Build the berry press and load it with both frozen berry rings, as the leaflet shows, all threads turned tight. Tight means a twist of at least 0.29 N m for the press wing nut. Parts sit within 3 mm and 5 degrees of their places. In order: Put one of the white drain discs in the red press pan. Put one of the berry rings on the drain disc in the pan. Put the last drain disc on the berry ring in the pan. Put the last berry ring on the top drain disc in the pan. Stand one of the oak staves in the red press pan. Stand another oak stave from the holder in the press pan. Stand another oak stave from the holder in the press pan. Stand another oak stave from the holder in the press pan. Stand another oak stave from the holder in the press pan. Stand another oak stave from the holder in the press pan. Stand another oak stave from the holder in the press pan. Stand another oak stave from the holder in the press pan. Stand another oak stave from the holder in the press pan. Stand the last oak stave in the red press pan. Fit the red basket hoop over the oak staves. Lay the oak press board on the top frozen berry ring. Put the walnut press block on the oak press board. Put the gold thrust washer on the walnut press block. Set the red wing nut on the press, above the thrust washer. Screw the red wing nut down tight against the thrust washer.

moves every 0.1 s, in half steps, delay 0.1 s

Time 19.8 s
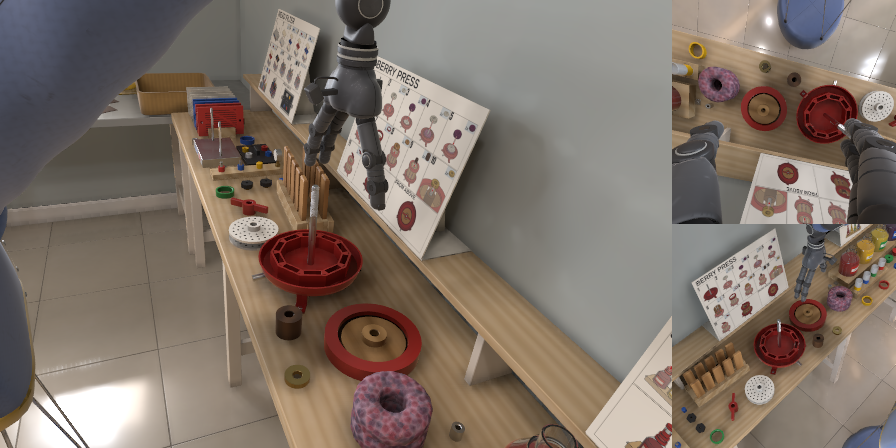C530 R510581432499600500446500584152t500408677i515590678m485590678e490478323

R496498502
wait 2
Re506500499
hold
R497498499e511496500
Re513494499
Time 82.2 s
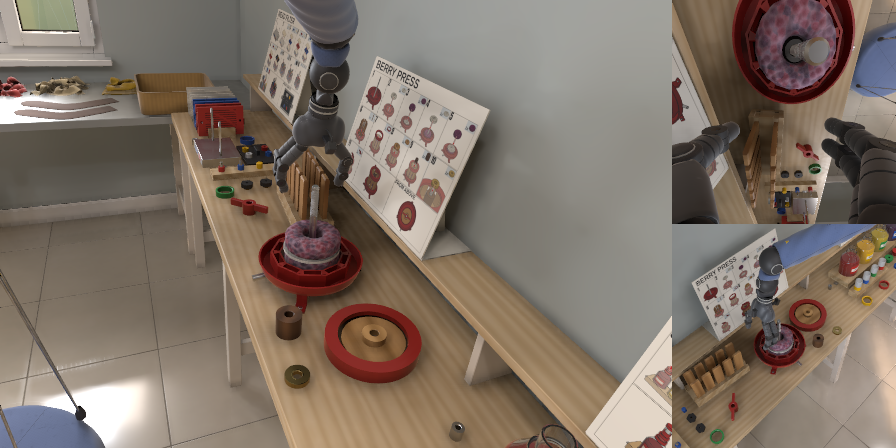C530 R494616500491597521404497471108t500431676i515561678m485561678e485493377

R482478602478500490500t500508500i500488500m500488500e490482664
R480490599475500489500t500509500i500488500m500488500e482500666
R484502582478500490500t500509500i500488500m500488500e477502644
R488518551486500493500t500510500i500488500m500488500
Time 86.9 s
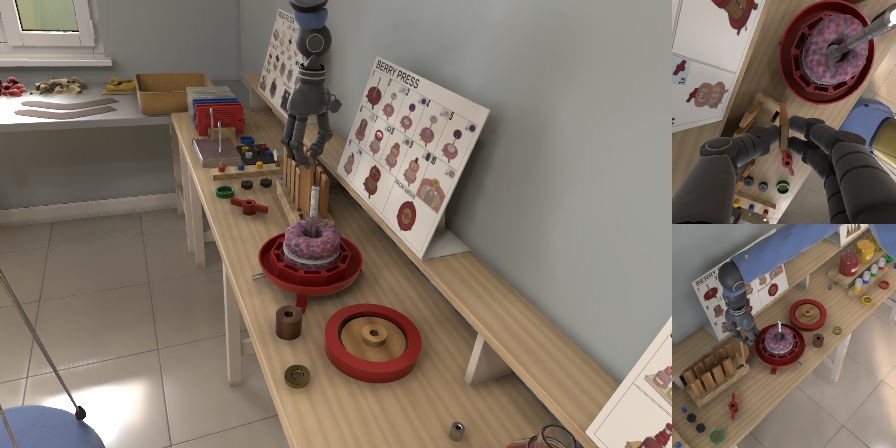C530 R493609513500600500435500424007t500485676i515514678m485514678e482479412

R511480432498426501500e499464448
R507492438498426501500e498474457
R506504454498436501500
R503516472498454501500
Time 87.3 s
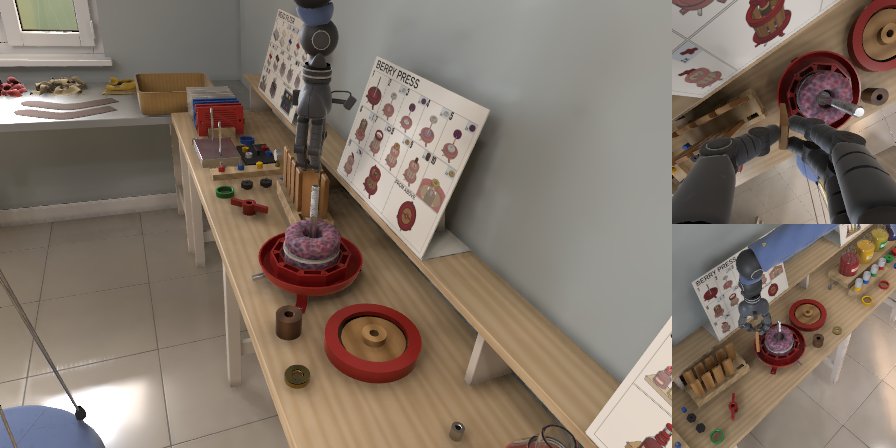C530 R495605500500600500478500403007t500485676i515514678m485514678e482470401

R500520489498474501500
hold
R496500502500498500500
hold
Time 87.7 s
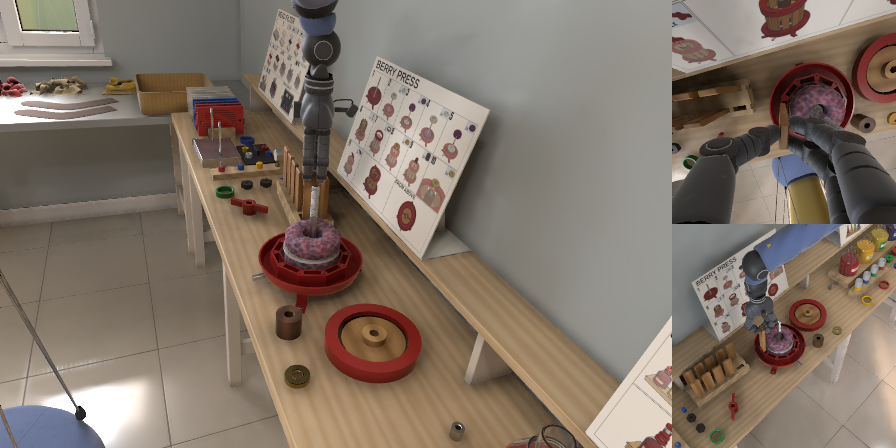C530 R496609494500600499507500400007t500485676i515514678m485514678e482470399

hold
hold
hold
R499506498497498499500
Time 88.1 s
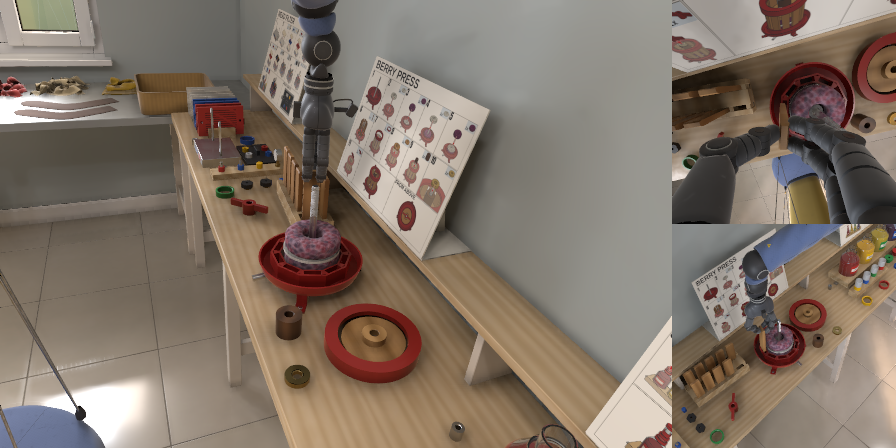C530 R496609494500600500507500400007t500485676i515514678m485514678e482470399

R500516496495498498500
R499522498
R500520500
R497524499
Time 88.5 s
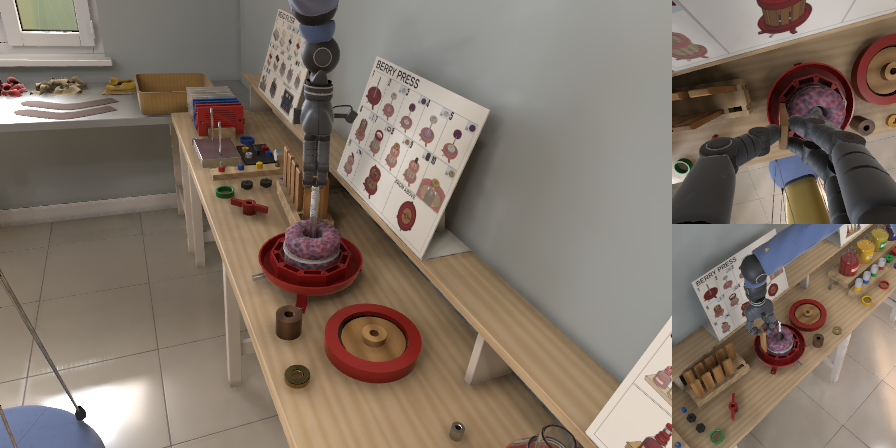C530 R497613493501600497508497400007t500485676i515514678m485514678e482471401

R496528500
R496528500
R497524499
R497516499
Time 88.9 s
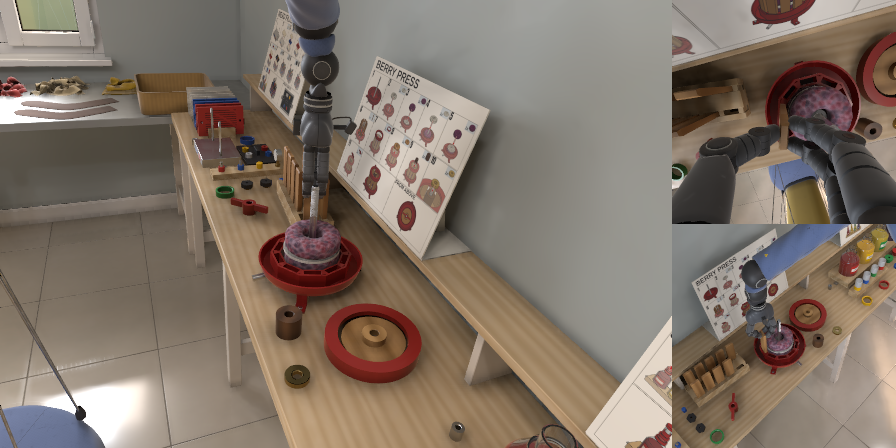C530 R497619493501600497508497400007t500485676i515514678m485514678e483476402

hold
hold
R496498502t500510496i500492497m500491497
Rt500503499i500497499m500497499
Rt500499500i500501500m500501500
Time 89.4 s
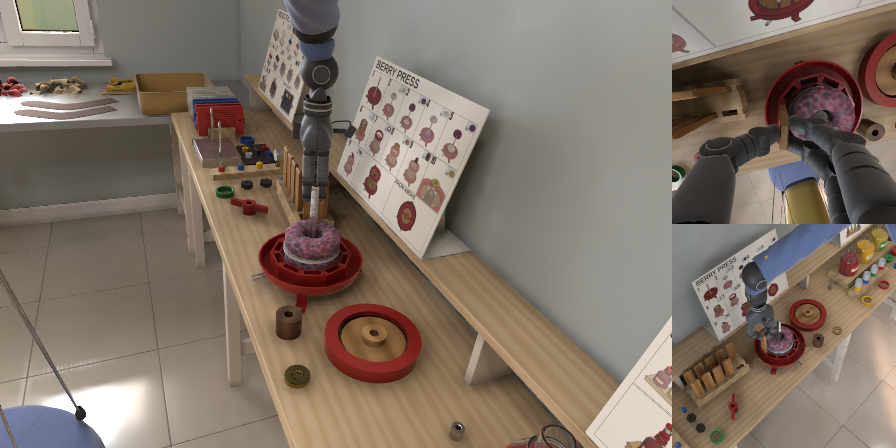C530 R497621493501600497508497400007t500485676i515514678m485514678e483477403

R496494500t500498500i500502500m500502500
R496476502500506500500t500497500i500503500m500503500e497488503
R495458509500514500500t500496500i500504500m500504500
R490454531500534500500t500494500i500506500m500506500
R485464555499556498500
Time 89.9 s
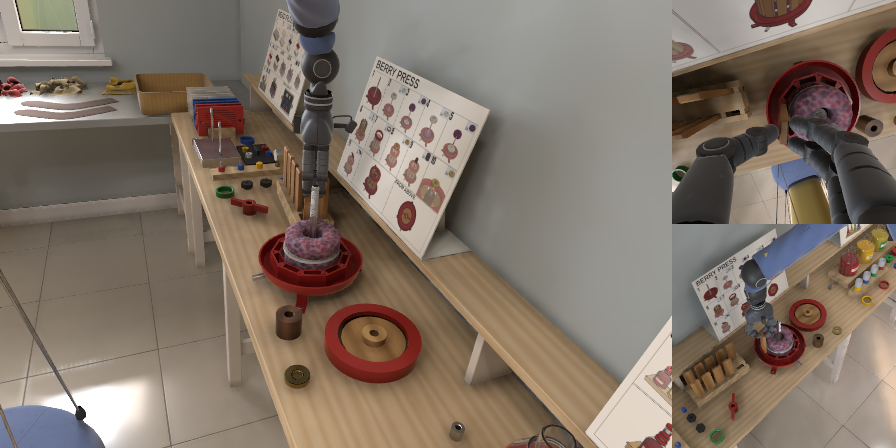C530 R497616494501600498503498400014t500481676i515517678m485517678e482474403

R481476576501566497500
R479484586502568499500
R476490588502568499500i500501500
R476492589502566499500
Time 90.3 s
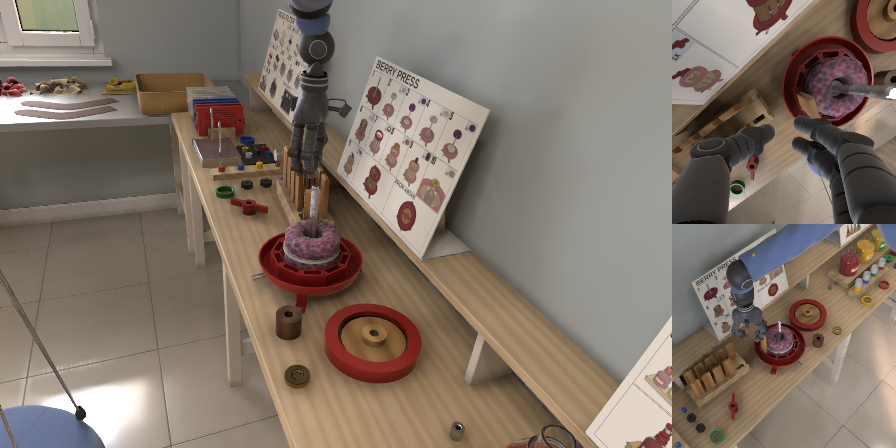C530 R493611509500600498459498409023t500476676i515522678m485522678e482477412

R476496588502566499500e488532576
R477500585501566497500
R478508578501566497500
R483516565503562497500
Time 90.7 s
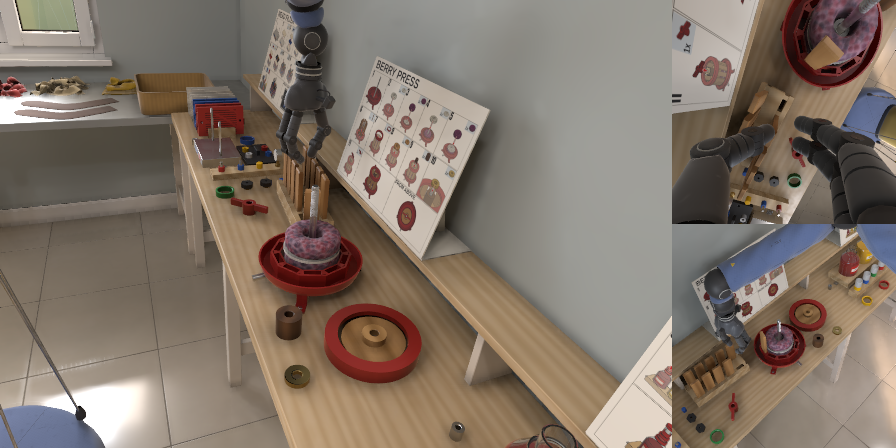C530 R489611527499600499420499440024t500476676i515523678m485522678e479484427

R489526540502544499500
R493530518502524499500
R497520503502510499500
hold
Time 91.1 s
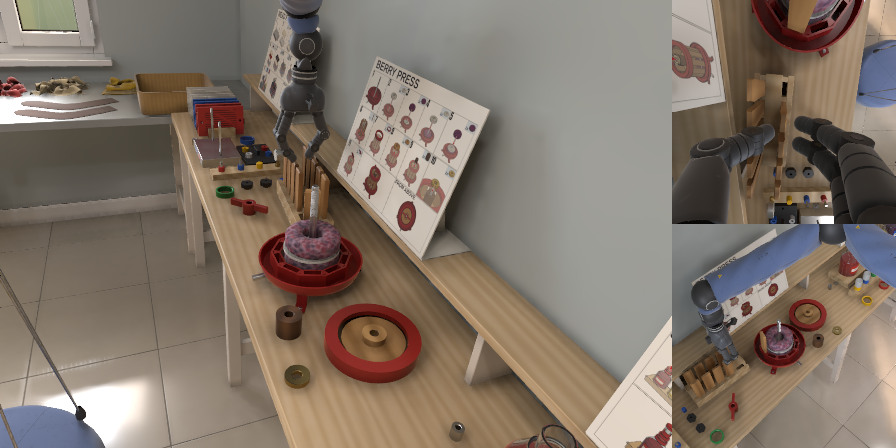C530 R486616537499600499405499470024t500476676i515523678m485522678e478492435

hold
hold
hold
hold
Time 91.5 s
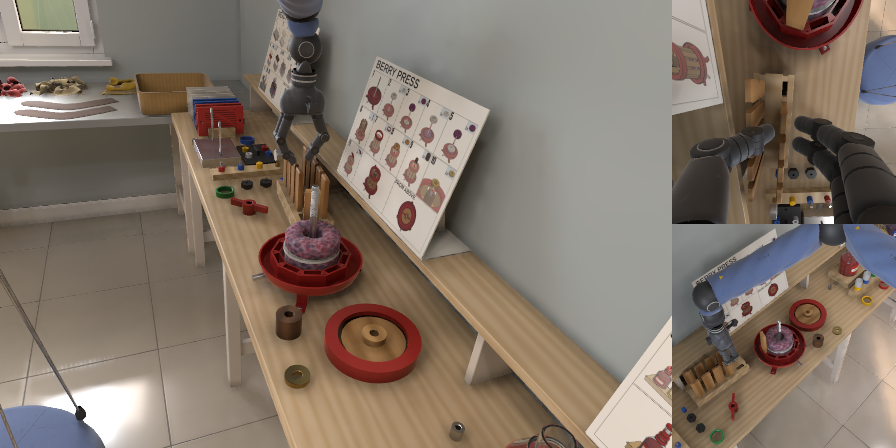C530 R486617537500600500404500471024t500476676i515523678m485522678e478493435

hold
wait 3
R496498500
hold
hold
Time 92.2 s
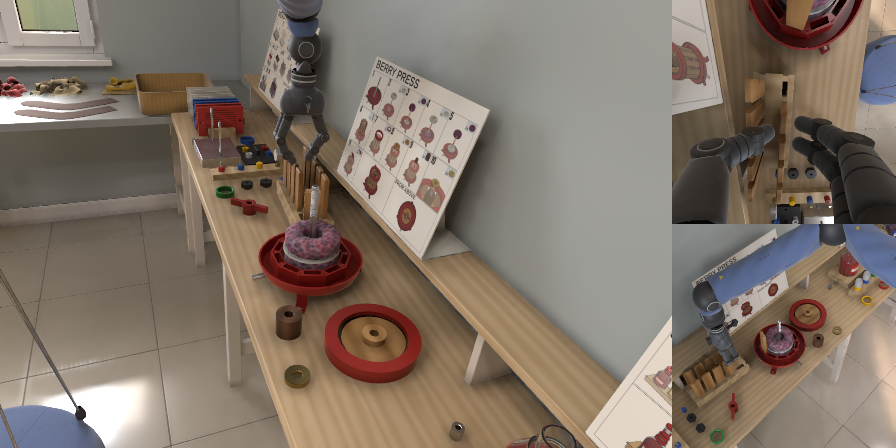C530 R486617537500600500404500471024t500476676i515523678m485522678e478493435

hold
R496512500499500498500
R496526500
R496536500
R498534501
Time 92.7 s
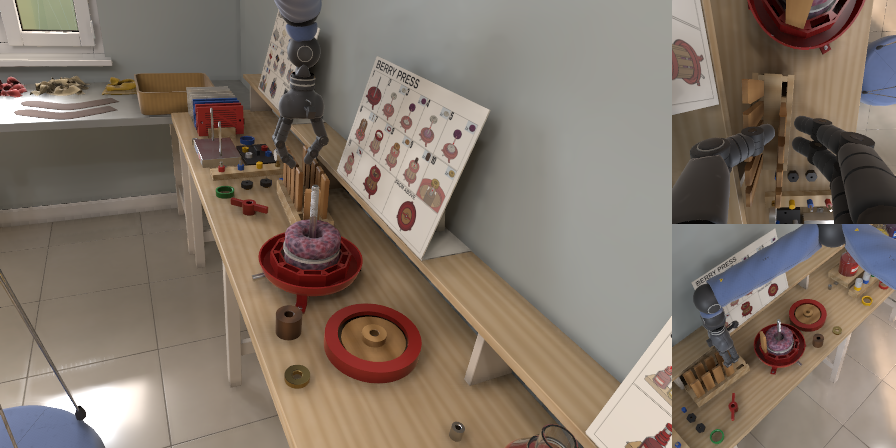C530 R486620537500600500404500471024t500476676i515523678m485522678e478495435

R498530501
R496522500
R496512500
hold
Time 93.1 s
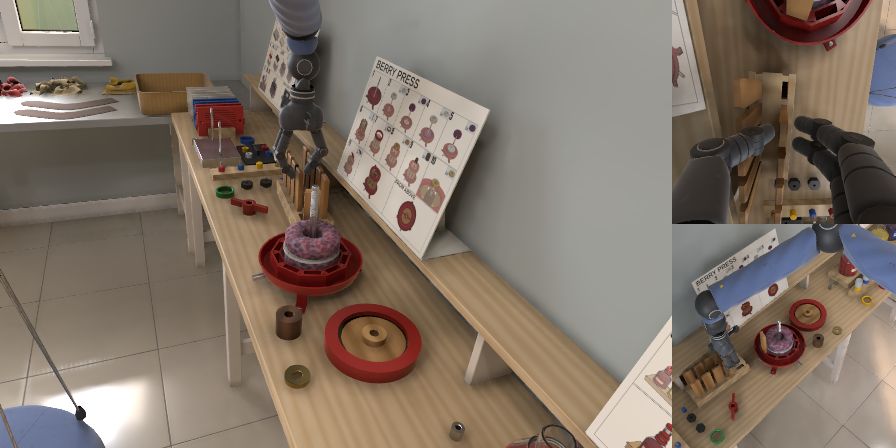C530 R486627537500600500404500471024t500476676i515523678m485522678e478499436

hold
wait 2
Rt500505500i500495500m500495500
hold
Ri500495500m500495500
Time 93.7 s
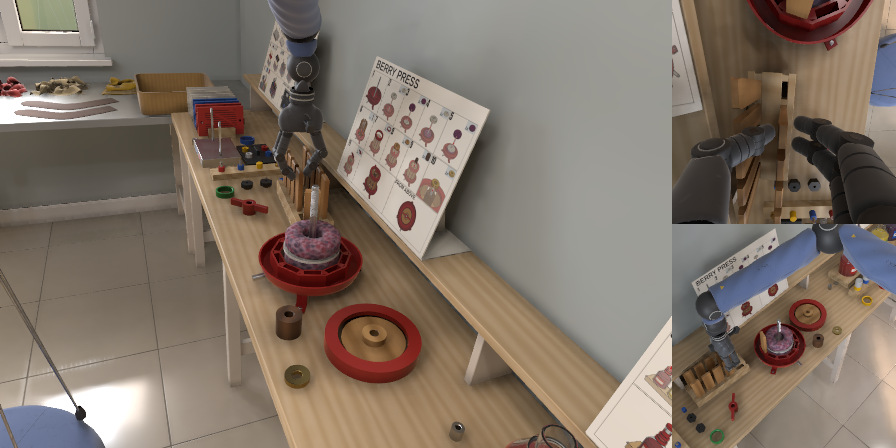C530 R486628537500600500404500471020t500478676i515521678m485520678e478499436

Rt500505500i500495500m500495500
Rt500505500i500495500m500495500
Ri500495500m500495500
Rt500501500i500499500m500499500
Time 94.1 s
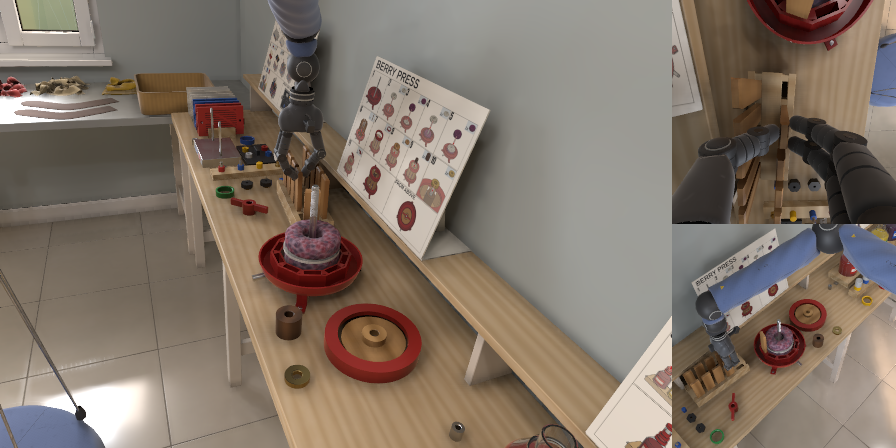C530 R486628537500600500404500471009t500483677i515515679m485515679e478499436

Rt500505498i500496498m500496498
Rt500511495i500492496m500492496
Rt500515493i500489495m500489495
R496484502
R496460502m500489496e500476500
R496440495500506500500e501466493
R493430485500516500500e504466480
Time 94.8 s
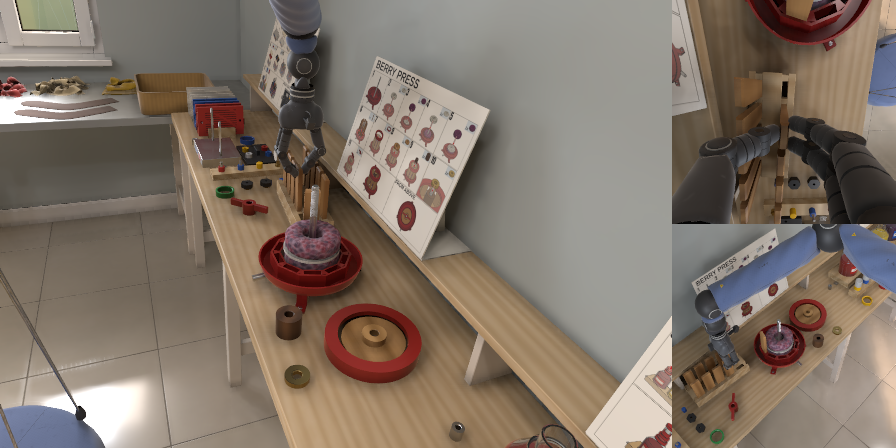C530 R486625537500600500404500471007t500485676i515514678m485514678e478497436

R490436463500534500500e509460461
R486442434500552500500e514456439
R480456410500562500500e520472417
R478466401500564500500e518472409
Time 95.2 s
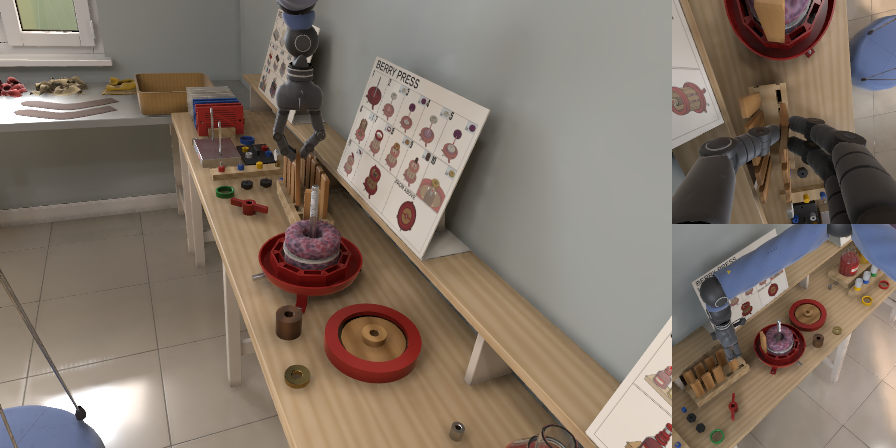C530 R485612529501600500400501494007t500485676i515514678m485514678e480487426

R479474398499564503500e513468411
R483480398499564503500e512484405
R492490398499566503500e512506400
R506500401498568501500
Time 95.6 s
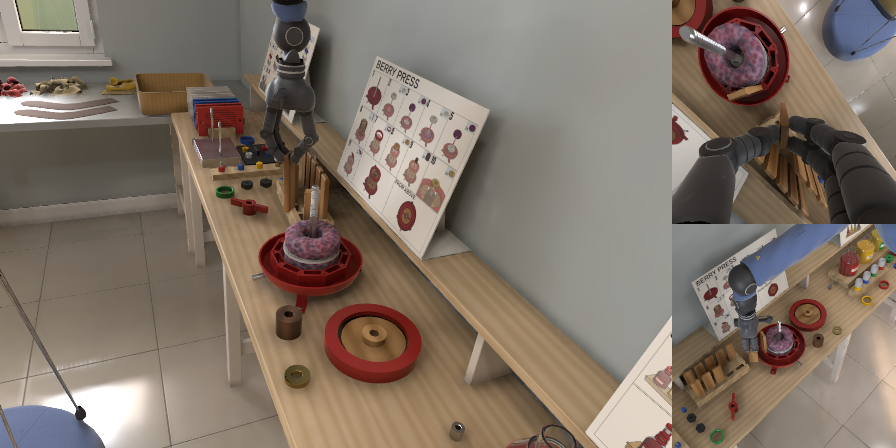C530 R481606507501600500409501541007t500485676i515514678m485514678e483481405

R515510417498558501500
R515520445498538501500
R511518475498520501500
R502506495498508501500
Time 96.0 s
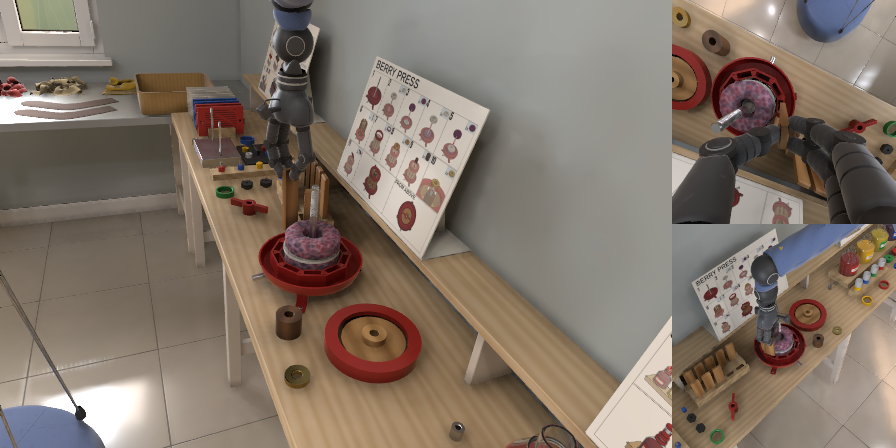C530 R484608490500600500432500574007t500485676i515514678m485514678e485485388

hold
hold
hold
hold
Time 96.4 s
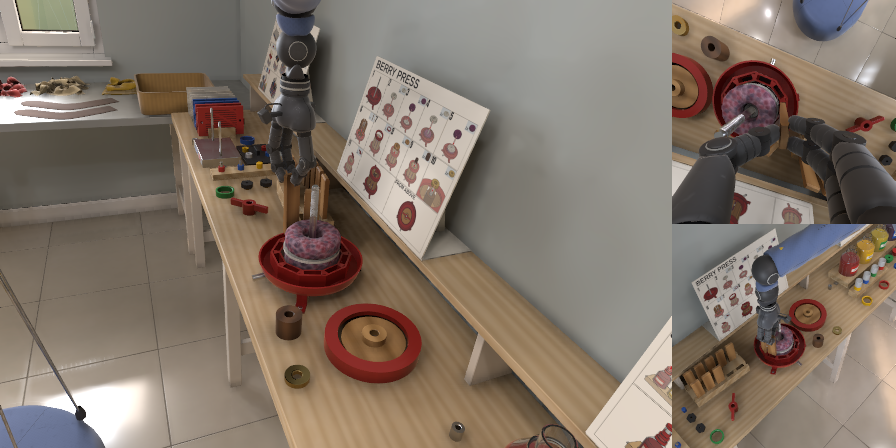C530 R484609489500600499435500576007t500485676i515514678m485514678e485486387

hold
hold
hold
hold
hold
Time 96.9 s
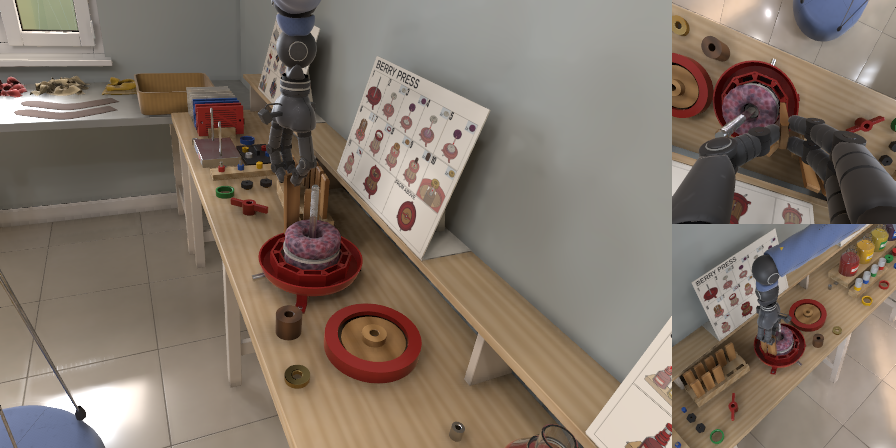C530 R485609489500600499435500576007t500485676i515514678m485514678e485486387

R496496502
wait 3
R501508502503500501500
R503518501505500502500
R502522499505500502500
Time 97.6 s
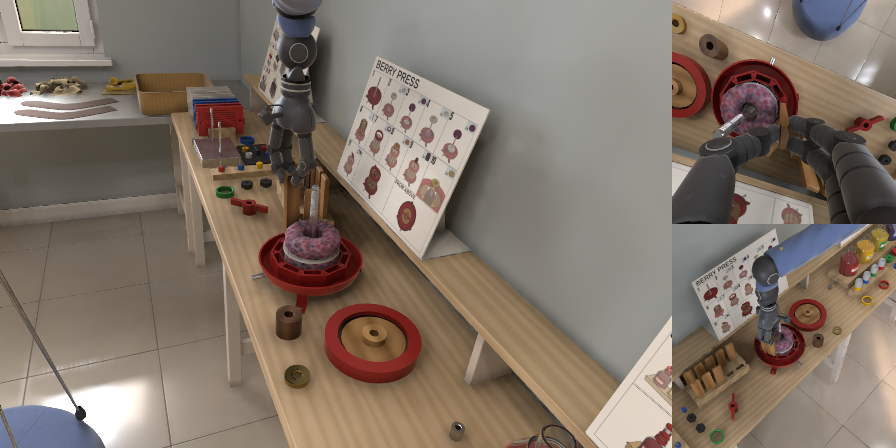C530 R485611489499600501435499576007t500485676i515514678m485514678e485486387

R499520498
R496522502
R496526502
R496528502e502514504
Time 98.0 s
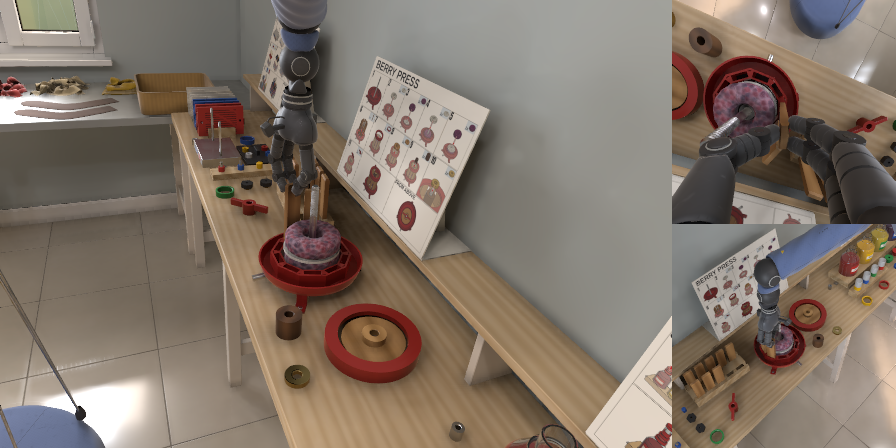C530 R485616489498600502435497576007t500485676i515514678m485514678e486490386

R497526499
R498514501
hold
hold
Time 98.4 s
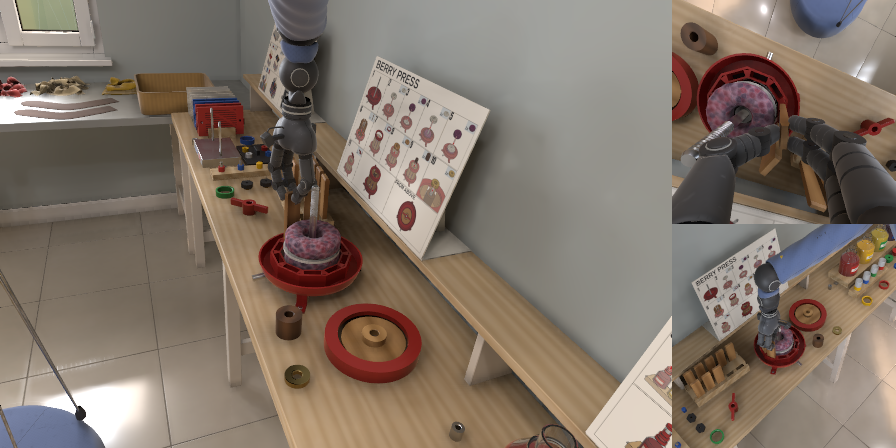C530 R485621489499600502435497576007t500485676i515514677m485514678e486493387

Rt500510496i500492498m500491497
R497498499t500503499i500497499m500497499
Rt500499500i500501500m500501500
R498494501500498500500t500498500i500502500m500502500
R497470503500494500500t500497500i500503500m500503500
R496446511500486500500t500496500i500504500m500504500
R495436542500464500500t500494500i500506500m500506500
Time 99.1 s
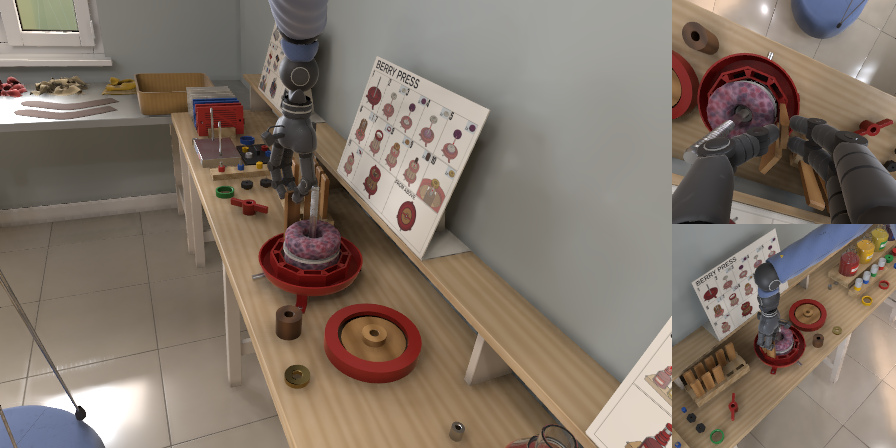C530 R485619489498600502434497575012t500482676i515516678m485516678e486492386

R493442578499444498500e494460579
R492462604497438499500e490464610
R491482613497442499500e486478620
R491496613499448498500m500501500e482492617
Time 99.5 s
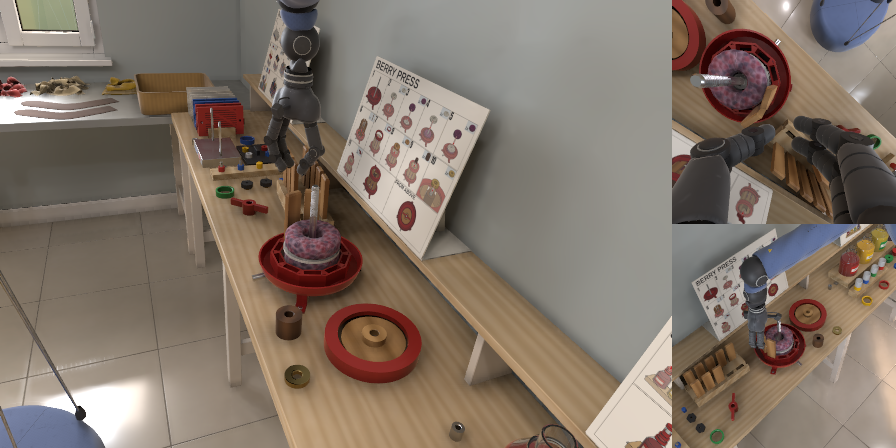C530 R485608500498600502415497552022t500477676i515521678m485521678e484483400

R492500609501450497500
R491506607501450497500
R492510609501450497500
R493516608501448497500e461506618
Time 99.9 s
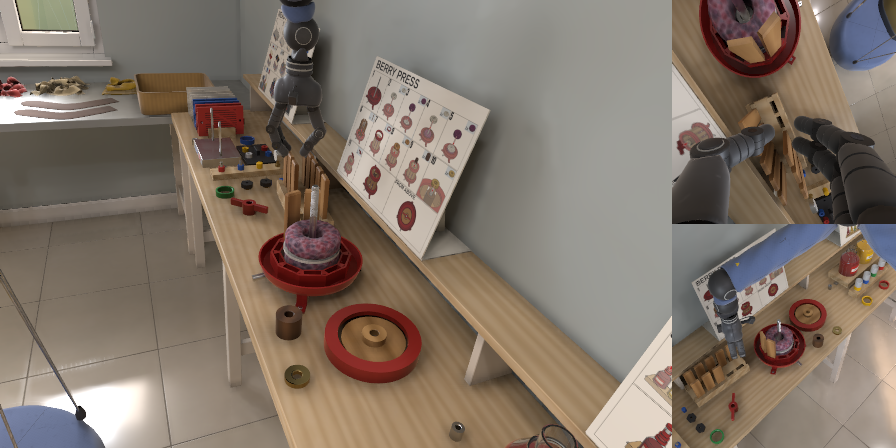C530 R483608527498600500401498510024t500476676i515522678m485522678e479481425

R493524602501450497500
R493532569500462496500
R495536533501476497500
R497522508
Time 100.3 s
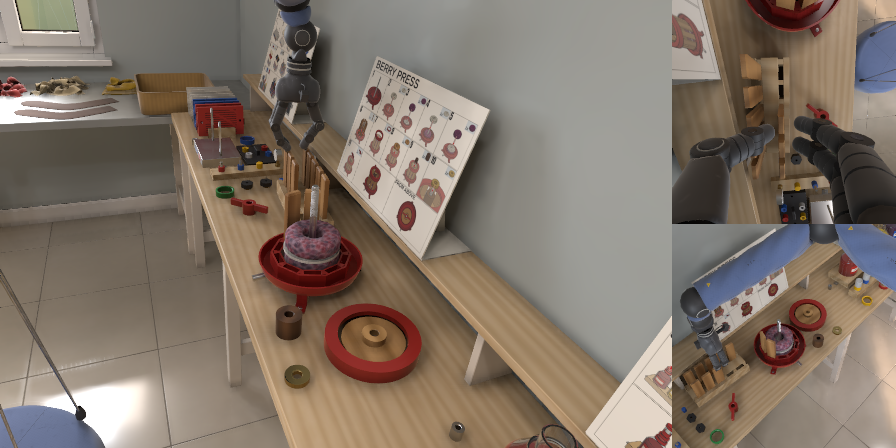C530 R482614548499600499403499476024t500476676i515522678m485522678e471483448

R498506501
R497498499501500497500
hold
hold
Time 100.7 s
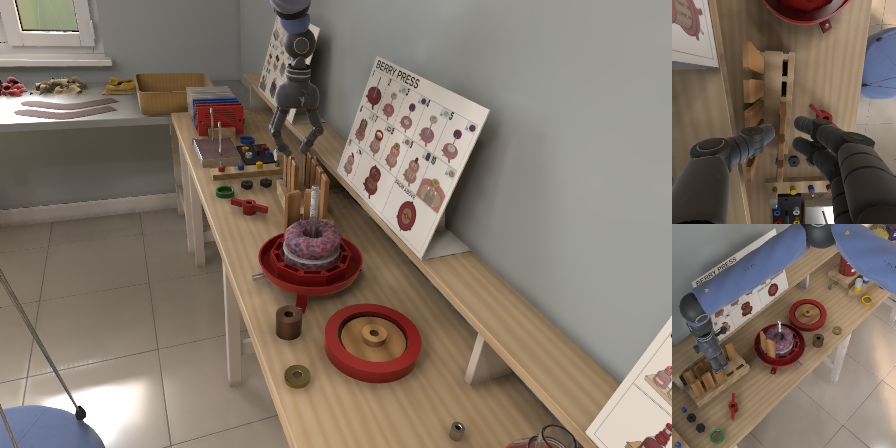C530 R482617549499600500404499471024t500476676i515522678m485522678e471485449

hold
hold
hold
hold
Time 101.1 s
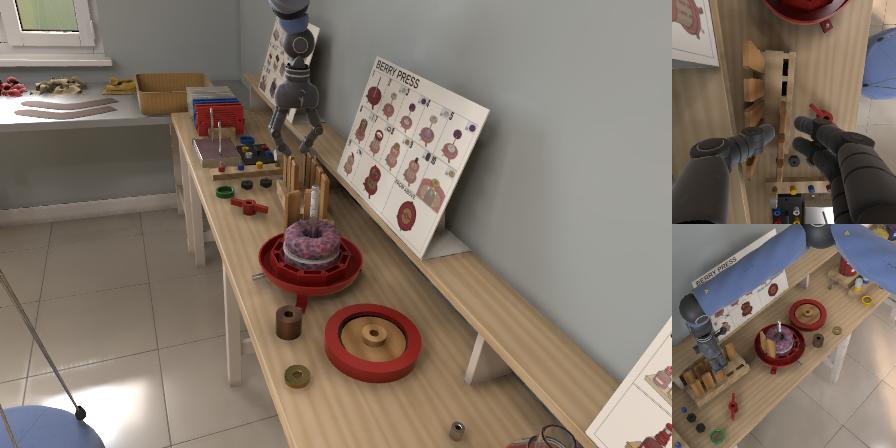C530 R482617549500600500404500471024t500476676i515522678m485522678e471485449

hold
R497498499
hold
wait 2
R498512501
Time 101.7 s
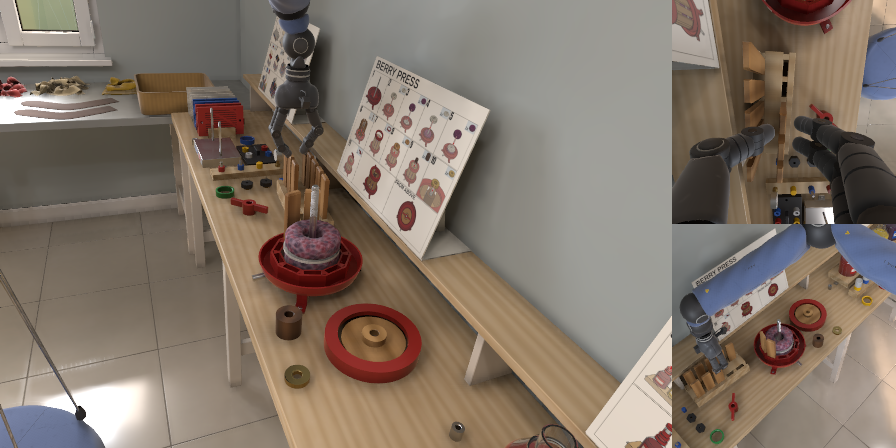C530 R482617549500600500404500471024t500476676i515522678m485522678e471485449

R499528503500498500500
R498536501
R498534501
R497528499
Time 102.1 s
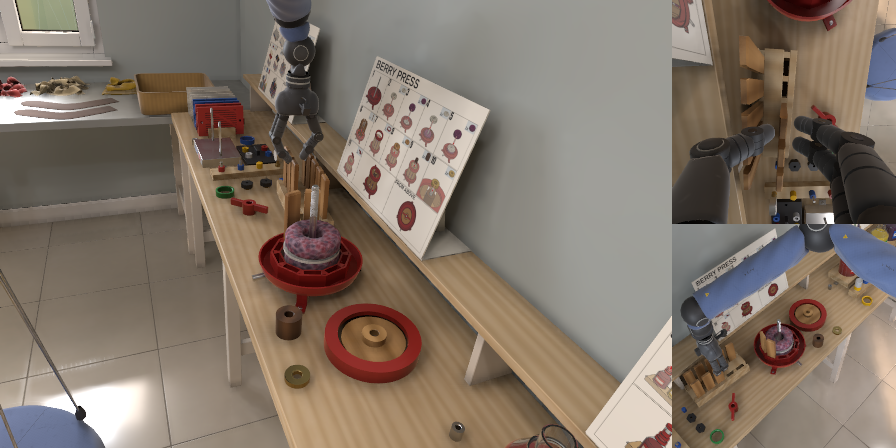C530 R483622549500600500405500470024t500476676i515522678m485522678e471489450

R496522500
R498512501
R498502501
hold
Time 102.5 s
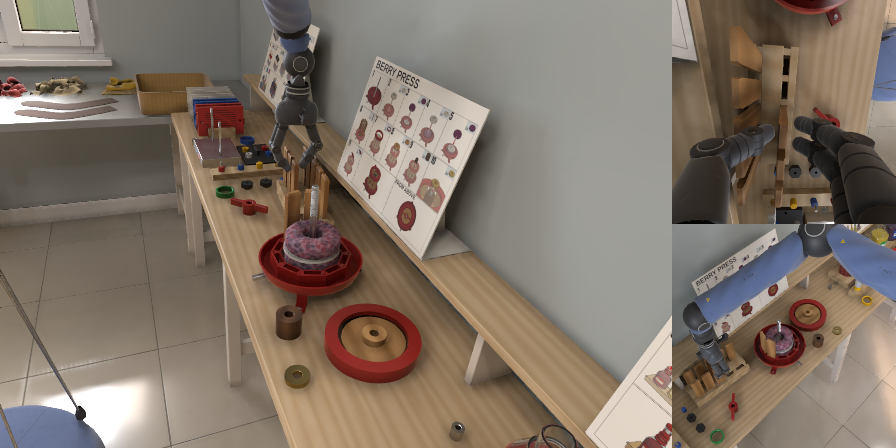C530 R483628549500600500405500470024t500476676i515522678m485522678e471492451

hold
hold
Rt500504500i500495500m500495500
hold
Rt500504500m500495500
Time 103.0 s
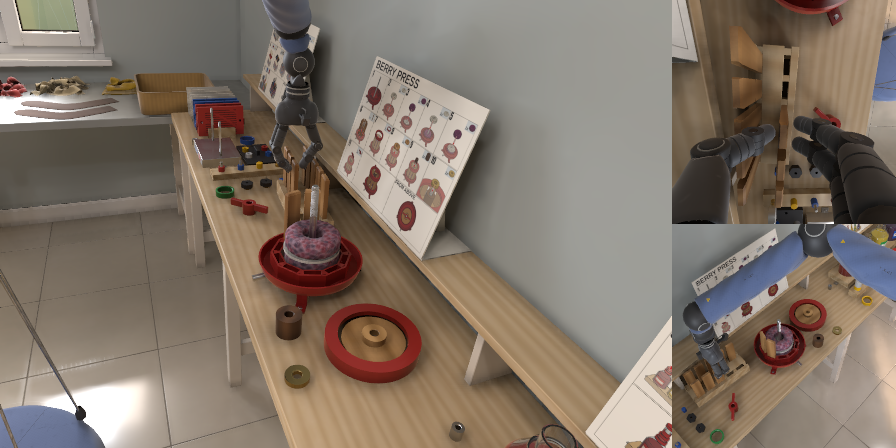C530 R483628549500600500405500470020t500478676i515520678m485521678e471492451

Rt500504500i500495500m500494500
Rt500504500i500495500m500495500
Rt500504500i500495500m500494500
Rt500499500i500495500m500498500
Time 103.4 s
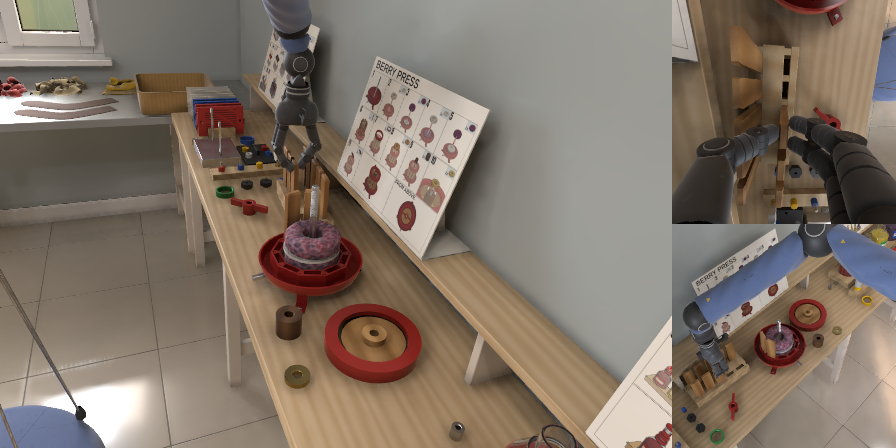C530 R483628549500600500405500470010t500482676i515515678m485515679e471492451

Rt500502499i500498499m500497499
Rt500508497i500495498m500494497
Rt500515494i500492496m500490495
R496486502t500515494i500491496m500490496
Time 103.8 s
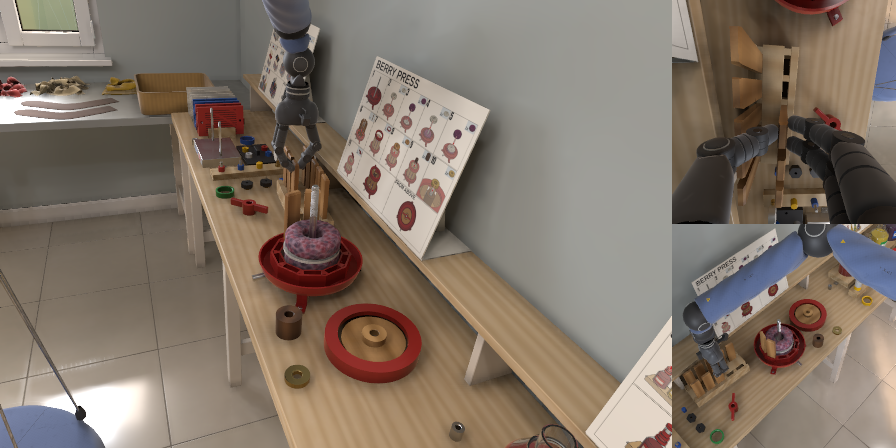C530 R483628549500600500405500470008t500483676i515513678m485513678e471492451

R496462502i500490496m500489496
R497438499500498500500
R497426499500496500500e498456495
R499416494500490500500e497448493
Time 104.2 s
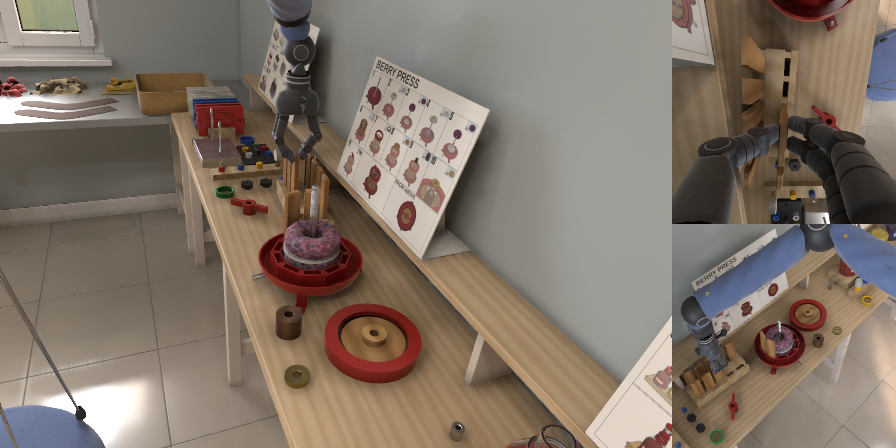C530 R483619549500600500405500469007t500484676i515513678m485513678e471488449

R506404489500484500500e496438486
R512404477498480501500e499436472
R520408462498478501500e502438464
R529420448499476503500e505442452
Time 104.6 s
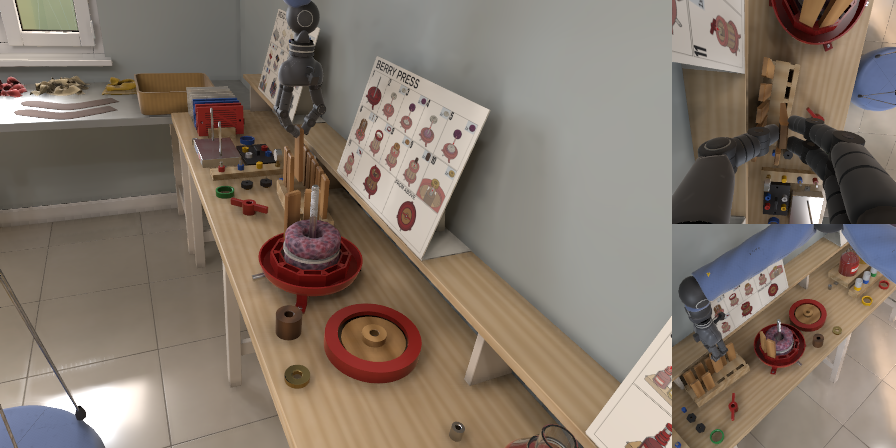C530 R485600545501600500409501458007t500484676i515513678m485513678e471474444

R539432435499476503500
R544450426498478501500
R547462420500480500500
R547474418500480500500
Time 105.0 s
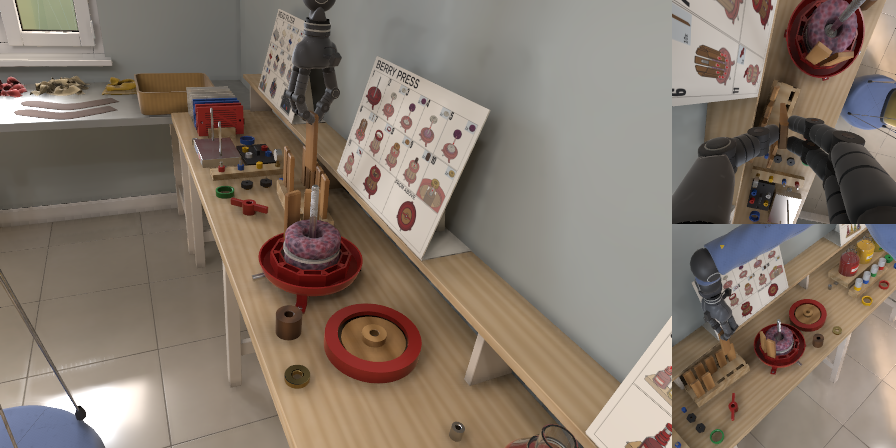C530 R494587530500600500418500443007t500484676i515513678m485513678e473462431

R545486414498480501500
R544498412497478499500e510488439
R538514413498476501500e513500435
R528534415498476501500e523536433
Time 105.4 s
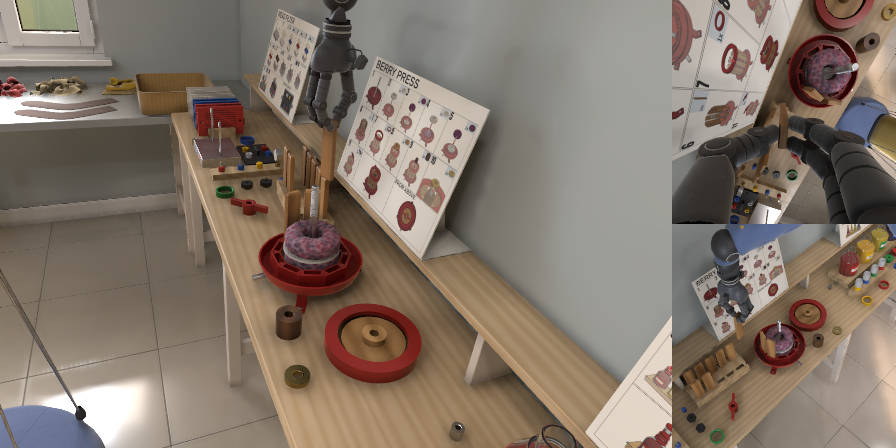C530 R505586511500600500428500430007t500484676i515513678m485513678e476457414

R520552421497476499500e524550437
R509568432499476498500e520548452
R500576450500478500500e520558461
R490572463500484500500e520570467
